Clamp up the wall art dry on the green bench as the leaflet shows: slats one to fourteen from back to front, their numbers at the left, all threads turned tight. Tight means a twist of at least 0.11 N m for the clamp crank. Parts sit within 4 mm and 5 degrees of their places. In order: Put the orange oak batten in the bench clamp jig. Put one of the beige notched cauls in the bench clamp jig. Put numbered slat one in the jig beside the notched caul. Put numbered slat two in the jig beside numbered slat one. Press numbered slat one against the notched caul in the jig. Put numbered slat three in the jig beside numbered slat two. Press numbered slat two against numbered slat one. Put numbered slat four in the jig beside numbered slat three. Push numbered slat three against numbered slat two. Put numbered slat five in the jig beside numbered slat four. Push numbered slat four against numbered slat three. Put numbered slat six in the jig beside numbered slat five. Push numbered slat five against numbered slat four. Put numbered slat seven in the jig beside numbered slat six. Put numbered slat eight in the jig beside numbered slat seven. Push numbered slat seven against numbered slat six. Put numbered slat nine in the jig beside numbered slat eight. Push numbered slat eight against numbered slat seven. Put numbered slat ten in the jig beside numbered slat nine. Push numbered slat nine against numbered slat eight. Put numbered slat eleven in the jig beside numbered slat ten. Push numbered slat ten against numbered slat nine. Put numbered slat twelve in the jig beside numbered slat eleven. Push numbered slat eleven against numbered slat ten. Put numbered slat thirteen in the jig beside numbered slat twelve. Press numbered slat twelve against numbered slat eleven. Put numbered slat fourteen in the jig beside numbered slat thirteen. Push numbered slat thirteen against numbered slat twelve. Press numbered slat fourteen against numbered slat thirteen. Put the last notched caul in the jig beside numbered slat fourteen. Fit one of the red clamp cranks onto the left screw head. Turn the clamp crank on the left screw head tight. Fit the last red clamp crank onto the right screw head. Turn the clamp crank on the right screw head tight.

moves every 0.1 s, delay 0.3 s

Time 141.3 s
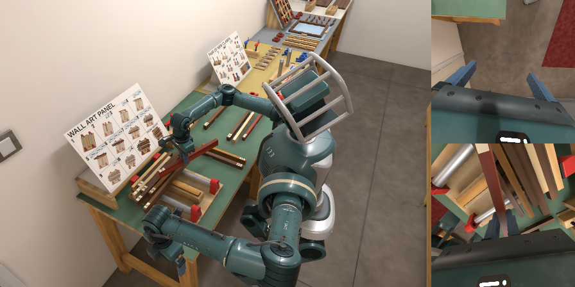C542 R465729462501600500426501567015e509681519 L466709348500600500578500438110e535648318

R496503496500496501500
R498501499
hold
hold
hold
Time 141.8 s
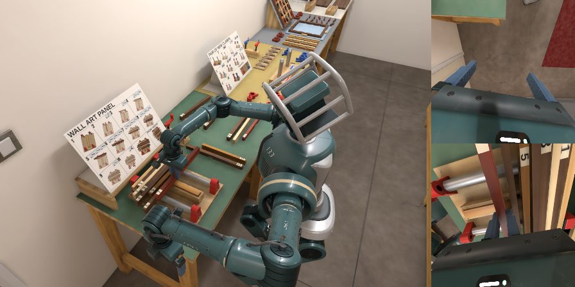C542 R459734451500600500411500546015e507682509 L466709348500600500578500438110e535648318

hold
hold
R500499501
hold
R500499501
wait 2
R500502499
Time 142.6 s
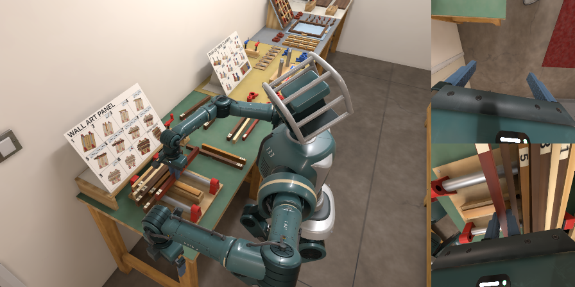C542 R459734452500600500412500547015e507682509 L466709348500600500578500438110e535648318

R500505499
R501512498
R501518498
R500520499
R499518500500500501500
R496512502
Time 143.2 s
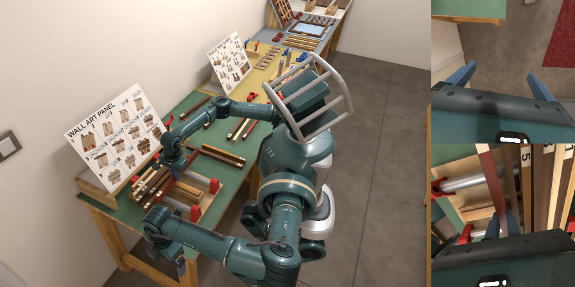C542 R459738451501600500411500546015e507685509 L466709348500600500578500438110e535648318

R493506504
R493502504
R495501503
hold
hold
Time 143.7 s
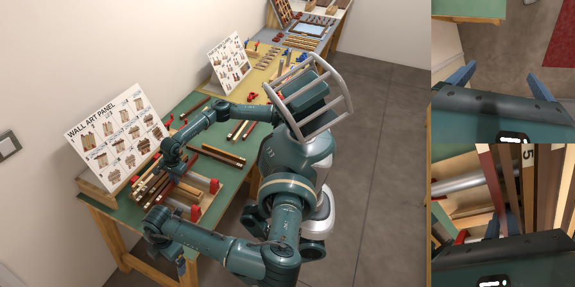C542 R457744452500600500411500546015e507687508 L466709348500600500578500438110e535648318

hold
R499501500500500500510
R499501500500500500507
R500501500
hold
